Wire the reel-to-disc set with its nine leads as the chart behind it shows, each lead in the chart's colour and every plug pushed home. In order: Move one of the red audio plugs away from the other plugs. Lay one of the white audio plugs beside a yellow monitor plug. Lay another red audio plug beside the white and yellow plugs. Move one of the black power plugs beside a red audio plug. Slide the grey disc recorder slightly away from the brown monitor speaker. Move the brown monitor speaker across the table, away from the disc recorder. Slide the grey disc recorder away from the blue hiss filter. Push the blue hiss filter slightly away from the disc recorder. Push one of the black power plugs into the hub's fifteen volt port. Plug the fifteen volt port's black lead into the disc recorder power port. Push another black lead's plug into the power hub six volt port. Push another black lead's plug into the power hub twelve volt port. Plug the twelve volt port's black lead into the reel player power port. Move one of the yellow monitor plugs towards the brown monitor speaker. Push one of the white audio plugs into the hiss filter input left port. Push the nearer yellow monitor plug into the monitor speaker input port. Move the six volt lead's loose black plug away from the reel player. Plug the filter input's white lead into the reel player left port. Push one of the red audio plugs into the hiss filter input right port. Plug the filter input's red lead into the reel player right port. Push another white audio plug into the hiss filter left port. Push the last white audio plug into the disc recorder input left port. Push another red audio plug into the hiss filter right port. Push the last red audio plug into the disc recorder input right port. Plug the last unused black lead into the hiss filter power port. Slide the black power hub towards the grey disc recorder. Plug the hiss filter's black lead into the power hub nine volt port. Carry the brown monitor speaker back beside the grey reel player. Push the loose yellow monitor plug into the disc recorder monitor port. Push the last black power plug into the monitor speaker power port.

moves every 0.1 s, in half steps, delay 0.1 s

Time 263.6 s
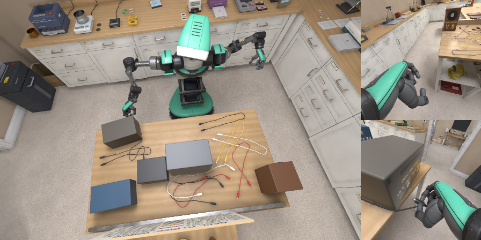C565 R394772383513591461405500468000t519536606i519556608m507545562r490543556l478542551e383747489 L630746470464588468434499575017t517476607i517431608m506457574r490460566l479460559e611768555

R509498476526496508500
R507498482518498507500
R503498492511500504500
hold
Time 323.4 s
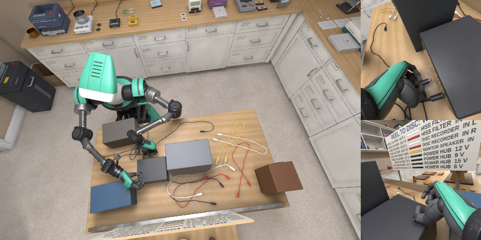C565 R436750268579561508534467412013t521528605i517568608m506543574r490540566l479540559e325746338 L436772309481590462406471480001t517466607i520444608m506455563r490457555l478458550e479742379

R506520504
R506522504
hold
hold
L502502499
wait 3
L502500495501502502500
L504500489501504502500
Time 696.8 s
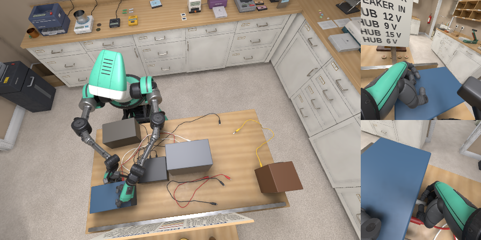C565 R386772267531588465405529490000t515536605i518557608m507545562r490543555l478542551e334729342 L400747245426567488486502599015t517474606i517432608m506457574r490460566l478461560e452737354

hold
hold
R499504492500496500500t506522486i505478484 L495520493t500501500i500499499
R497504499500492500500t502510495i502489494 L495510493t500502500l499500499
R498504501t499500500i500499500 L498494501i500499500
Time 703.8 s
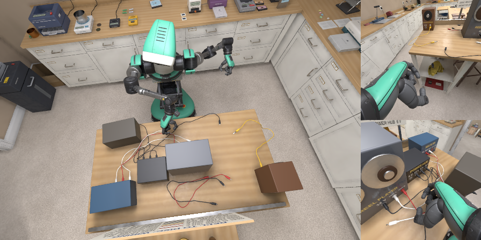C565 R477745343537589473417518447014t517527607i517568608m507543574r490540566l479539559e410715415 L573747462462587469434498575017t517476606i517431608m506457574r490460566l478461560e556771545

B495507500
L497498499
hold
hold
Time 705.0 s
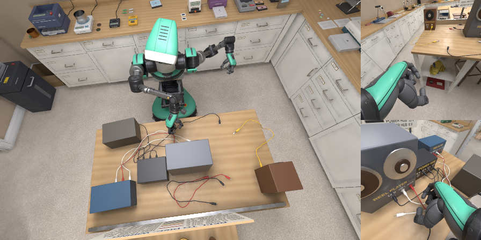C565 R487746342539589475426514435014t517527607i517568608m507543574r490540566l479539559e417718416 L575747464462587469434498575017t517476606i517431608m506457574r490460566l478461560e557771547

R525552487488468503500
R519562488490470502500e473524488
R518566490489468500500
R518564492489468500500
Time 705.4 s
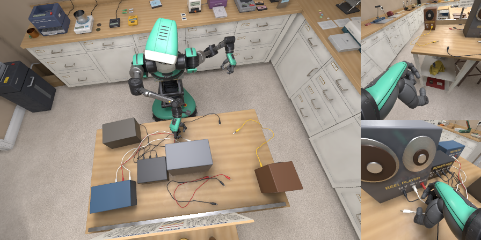C565 R492756339542588477440508420014t517527607i517568608m507543574r490540566l479539559e414722414 L575747464462587469434498575017t517476606i517431608m506457574r490460566l478461560e557771547

R516564493492472501500
R516556491494480501500
R514542492496488500500
R509526496497494499500
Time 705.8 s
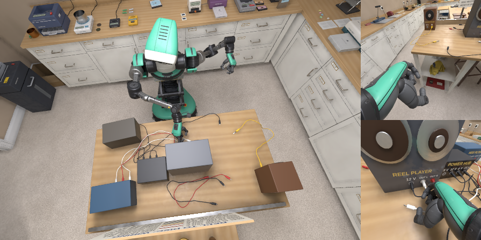C565 R496769338545587481457502410014t517527607i517568608m507543574r490540566l479539559e410728412 L575747464462587469434498575017t517476606i517431608m506457574r490460566l478461560e557771547

R505512498
hold
hold
hold
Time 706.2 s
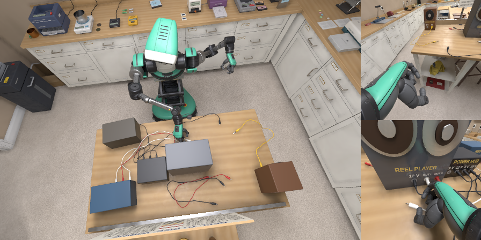C565 R497773337546587481460501409014t517527607i517568608m507543574r490540566l479539559e411730411 L575747464462587469434498575017t517476606i517431608m506457574r490460566l478461560e557771547

R504504500
R508512499
R514522498500498500500
R515528495e517510499
R514528496e515510500
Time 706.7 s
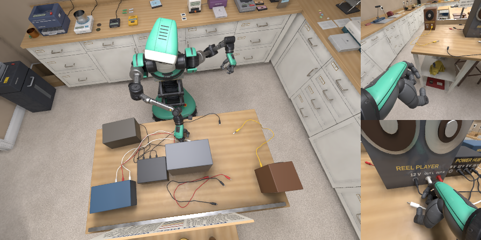C565 R499775337546587481460502408014t517527607i517568608m507543574r490540566l479539559e412732411 L575747464462587469434498575017t517476606i517431608m506457574r490460566l478461560e557771547

R510524498i500499500e511510500
R506518499e507506501
R502514499
hold
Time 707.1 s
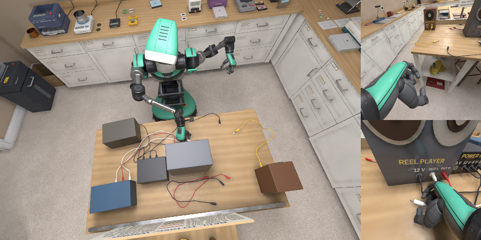C565 R501780336546587481460501408014t517527607i517568608m507543574r490540566l479539559e415734411 L575747464462587469434498575017t517476606i517431608m506457574r490460566l478461560e557771547

hold
hold
hold
R500500500t501505500i501495500
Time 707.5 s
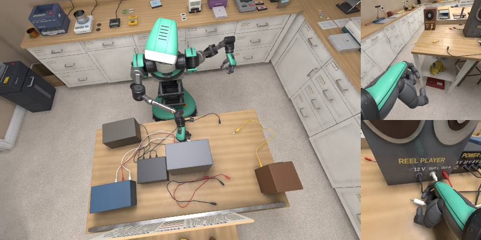C565 R501781336546587481460501408014t517527607i517567608m507543574r490540566l479539559e415734411 L575747464462587469434498575017t517476606i517431608m506457574r490460566l478461560e557771547

R500498500
hold
Ri500495500
Rt500501500i500495500
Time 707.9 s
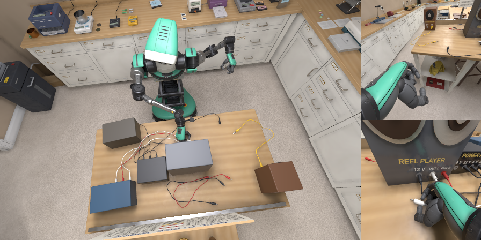C565 R501780336546587481460501408008t518531607i518563608m507543574r490540566l479539559e415734411 L575747464462587469434498575017t517476606i517431608m506457574r490460566l478461560e557771547

Rt500502500i500495500
Rt500503500i501495500
R501500502t500503500i501495500
R501492502t500503500i501495500
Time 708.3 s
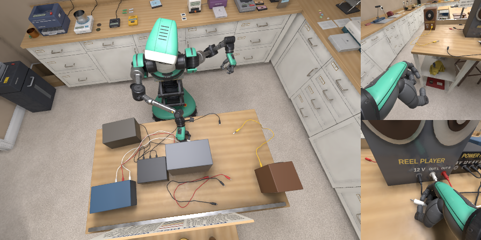C565 R501780336546587481460501408003t518533607i518559608m507543574r490540566l479539559e415734411 L575747464462587469434498575017t517476606i517431608m506457574r490460566l478461560e557771547

R499484503t501508495i501491495m500500499r500500499l500500499
R491472508502504499500t502518488i503482487m500500497r500500497l501500497
R477462517504508498500t504525482i506477481
R458458529505512496500t503524484i505478483m500500497r500500497l501501497
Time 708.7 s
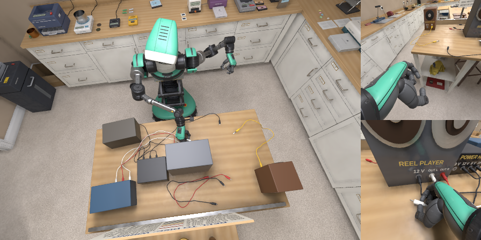C565 R501777337546587481459502409001t518535606i518557608m507543573r490540565l479539558e414732411 L575747463462587469434498575017t517476606i517431608m506457574r490460566l478461560e557771547

R442462541505516498500t502520488i504481487m500500497r500500497l501500498
R431468548507518497500t503522486i505479485m500500497l500500498e433468506
R428472549507520497500t503524484i505477482m500500497r500500497l500500498e434468509
R425480548507522497500t504525482i506476480m500500497l500500498
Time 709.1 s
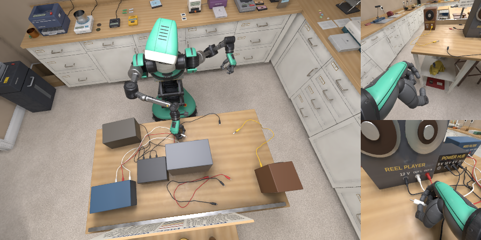C565 R488769345546586479448507415000t518535607i518557609m507544568r491540561l479539555e399725412 L575747464462587469434498575017t517476606i517431608m506457574r490460566l478461560e557771547

R423486549505522498500m500500497r500501497l500501498
R421490548505520498500m500500497l500501498
R421494548506520499500r499501498e436486519
R420494546506522499500m500501498r499501499l500501499
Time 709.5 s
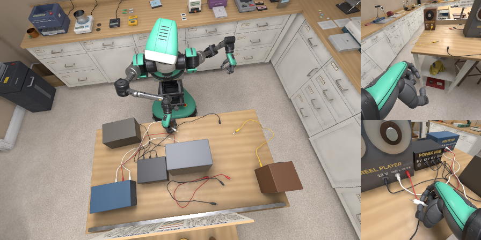C565 R474766354545586475437510423000t518535607i518557609m507544565r491541558l479540552e388723414 L575747464461587469434498575017t517476606i517431608m506457574r490460566l478461560e557771547

R420494546506522499500
R418494547505520498500
R419496549505520498500r500501499l500501499e437496532
R419496549504520498500
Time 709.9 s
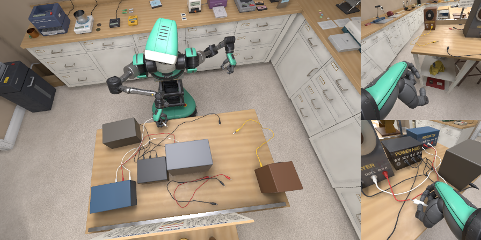C565 R457765364542586471427514433000t518535607i518557609m507545563r490541557l478541551e374722419 L575747464461587469434498575017t517476606i517431608m506457574r490460566l478461560e557771547

R421496550504520498500
R421498550505520498500
R421502550505520498500
R421502550505520498500e444508546
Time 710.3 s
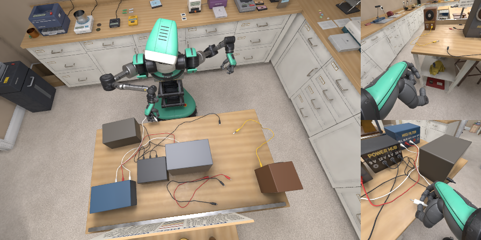C565 R440764374540586467418517445000t518535607i518557609m507545563r490542556l478542551e361723427 L575747464462587469434498575017t517476606i517431608m506457574r490460566l478461560e558771547

R422502552505520498500
R422502552505520498500
R421502548505518498500
R419504535505516496500
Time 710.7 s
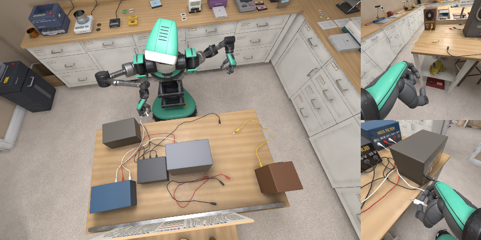C565 R424765384537586465412521458000t518535607i518557609m507545563r490542556l478542551e349726437 L575747464462587469434498575017t517476606i517431608m506457574r490460566l478461560e558771546

R417510519505516496500
R413516501505514496500t503523484i506477482r500501500
R412518488503514497500t503523483
R411520482503512497500t503523484m500501499
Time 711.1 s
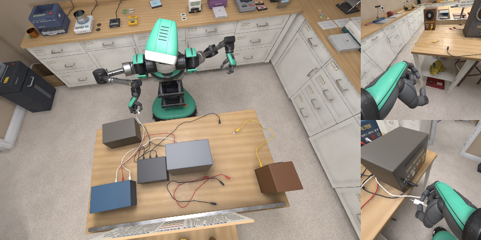C565 R407767389536586463409525468000t518535607i518557609m507545563r490542556l478542551e338733451 L575747464462587469434498575017t517476606i517431608m506457574r490460566l478461560e558771546

R412520479503512497500t502519487i504481485m500501498r500501499
R426518476503510497500t502515491i504484489r499501498l500501499
R444514472503508497500t501513492i503486491l500500499
R469510474t502515490i504484489r499500500
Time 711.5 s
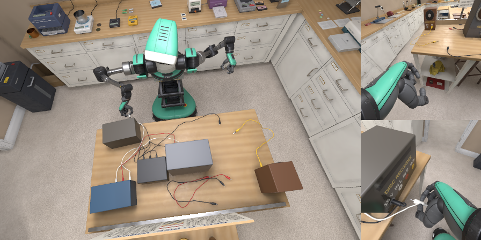C565 R388771383536585462407529477001t518535607i518557609m507546561r490544555l478543550e333741463 L575747464462587469434498575017t517476606i517431608m506457574r490460566l478461560e558771546

R489506479500504500500t501511493i503487492
Rm500500501r500500501l501500501
R500500496
hold
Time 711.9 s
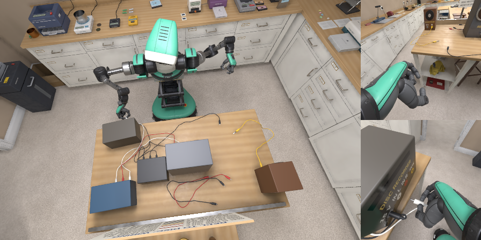C565 R386772380536585462407529479001t518535606i518557609m507546561r489543555l478542550e333741462 L575747464462587469434498575017t517476606i517431608m506457574r490460566l478461560e558771546

hold
hold
L491492489500504500500
L476484476497508499500
L459472457496514500500
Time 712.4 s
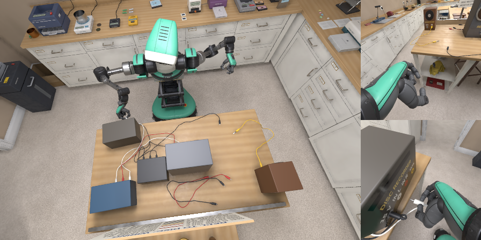C565 R386772380535585462407529479001t518535606i518556609m507546562r489544556l478542550e333741462 L574746463461587470435498576017t517476606i517431608m506457574r490460566l478461560e558770546

L446462441493518499500
L437456431493520499500
L435456430493520499500
L429464433494520501500e551460443
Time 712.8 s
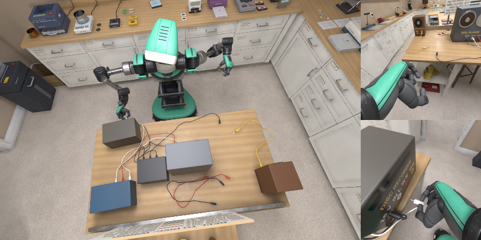C565 R386772380535585462407529479001t518535606i518556609m507546562r489544556l478542550e333741462 L564739451459586471445502583017t517476606i517431608m506457574r490460566l478461560e567764540

L423472433494516501500e548466444
L418482438492512501500e538464446
L413490440493510499500e534464444
L411492441493510499500e533460435
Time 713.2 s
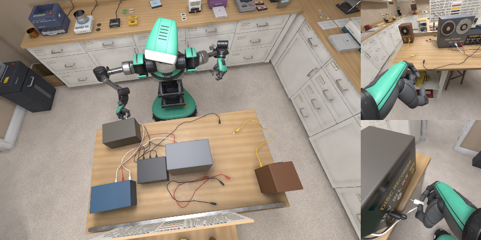C565 R386772380535585462407529479001t518535606i518556609m507546562r489544556l478542550e333740462 L548733437456585472455505589017t517476606i517431608m506457574r490460566l478461560e577755528

L411492441494510501500e531458427
L413490440494510501500e527454418
L413490440494510501500e524456406
L413490440492510501500
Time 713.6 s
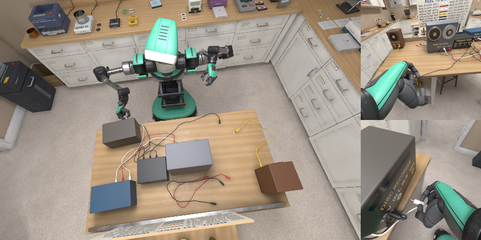C565 R386772380535585461407529479001t518535606i518556609m507546562r489544556l478542550e333740462 L529731424455585473462509592017t517476606i517431608m506457574r490460566l478461560e584746512

L413490440492508501500
L413490440494508501500
L413488440494510501500
L413490440492510501500
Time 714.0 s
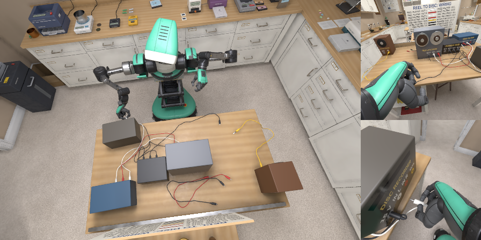C565 R386772380535585461407529479001t518535606i518556609m507546562r489544556l478542550e333741462 L510729411453584472468513594017t517476606i517431608m506457574r490460566l478461560e586737489

L413490440492508501500e468468398
L413490440494508501500e459466402
L413488440494510501500e454470409
L413488440492510501500e449478413
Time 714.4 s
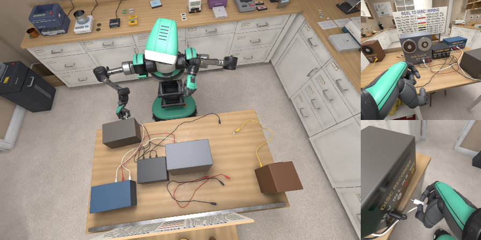C565 R386772380535585461407529479001t518535606i518557609m507546562r489544556l478542550e333740462 L491727398451583473475517595017t517476606i517431608m506457574r490460566l478461560e579730467

L414488439492508501500e443478420
L413488440492508501500e440478428
L413490440492510501500e435482432
L414490437494510501500e435490437
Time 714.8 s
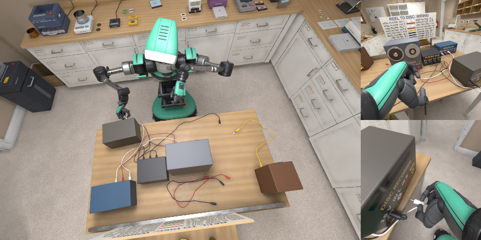C565 R386772380535585461407529479001t518535606i518557609m507546562r489544556l478542550e333740462 L473725385449581473482521596017t517476606i517431608m506457574r490460566l478461560e567725449

L414488437494510501500e429486444
L414490437493508503500e427490449
L414486437493508503500e424494452
L415490437492508501500e422494458
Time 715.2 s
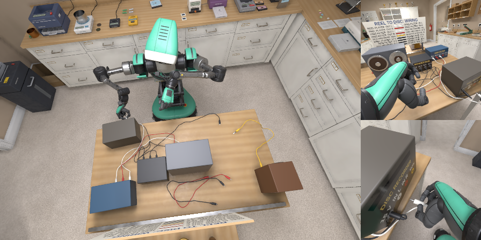C565 R386772380535585461407529479001t518535606i518557609m507546562r489544556l478542550e333740462 L454723373446580473489525596017t517476606i517431608m506457574r490460566l478461560e552722437

L414490437492510501500e419492464
L413496440493510503500
L412502445493512503500
L412518449495514502500
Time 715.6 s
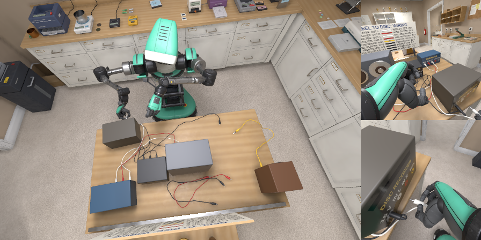C565 R386772380535585461407529479001t518535606i518557609m507546562r489544556l478542550e333741462 L432722359444579475497529596017t517476606i517431608m506457574r490460566l478461560e531721427

L410528454495516502500e421520480
L410536459493516505500e420524483
L413538462493516505500e423522490
L428544466495514502500e433512497
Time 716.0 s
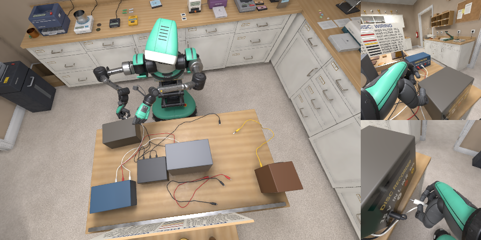C565 R386772380535585462407529479001t518535606i518557609m507546562r489544556l478542550e333741462 L415727351440577479507531595017t517476606i517431608m506457574r490460566l478461560e518725424

L447544473496512502500e451504502
L473536483e477500503
L493526490e496500502
R501498502 L504514494e504500500
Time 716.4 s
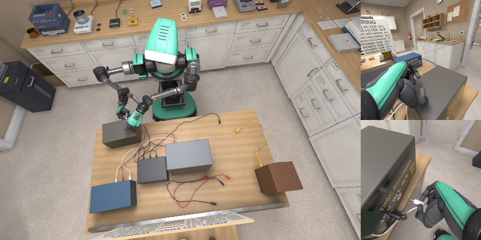C565 R385773380535585462407529479001t518535606i518557609m507546562r489544556l478542550e333740462 L403736346438576483515533593017t517476606i517431608m506457574r490460566l478461560e506726424

Le504502500
hold
hold
hold
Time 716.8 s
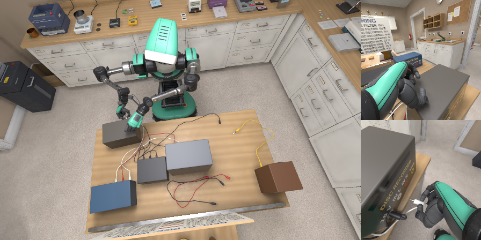C565 R386772380535585461407529479001t518535606i518557609m507546562r489544556l478542550e333740462 L403738345438576482515534593017t517476606i517431608m506457574r490460566l478461560e507726423

hold
hold
L503498501
hold
hold
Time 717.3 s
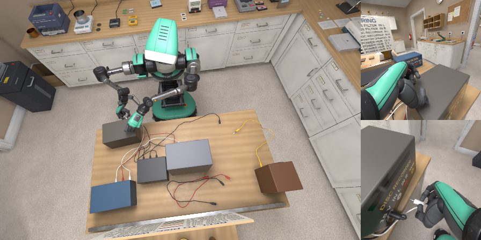C565 R385772380535585462407529479001t518535606i518557609m507546562r489544556l478542550e333741462 L403738345438576482515534593017t517476606i517431608m506457574r490460566l478461560e507726423

hold
L500502500
L500508500
L501512502
L501514502
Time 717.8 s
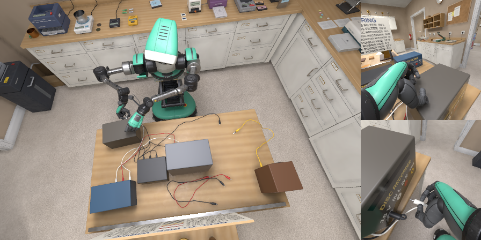C565 R386772380535585462407529479001t518535606i518557609m507546562r489544556l478542550e333741462 L403739345438576482515534593017t517476606i517431608m506457574r490460566l478461560e507727423

L500512500
L500512500
L500514500
L500518500
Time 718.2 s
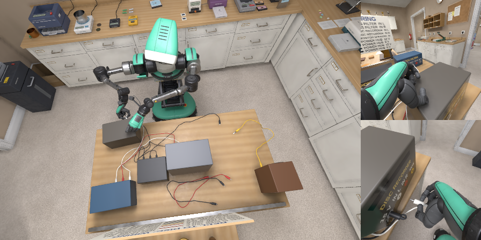C565 R386772380535585461407529479001t518535606i518557609m507546562r489544556l478542550e333740462 L403741345438576482514534593017t518475606i517431608m506457574r490460566l478461560e508728423

L498518501
L496518500t497502501
L495518498t496503501
Lt495504502
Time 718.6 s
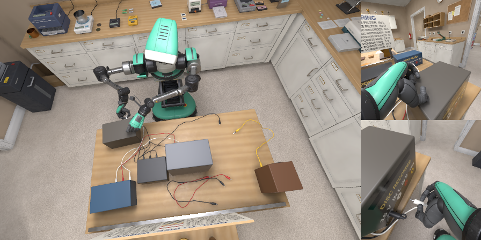C565 R386772380535585461407529479001t518535606i518557609m507546562r489544556l478542550e333740462 L404742346438576483515533593014t520473606i517431608m506457574r490460566l478461560e508728423

hold
Lt494505502
Lt493505501
R500500496 L495520498t492506501
R500500491
R503500488502500499500 L495522498t492507501
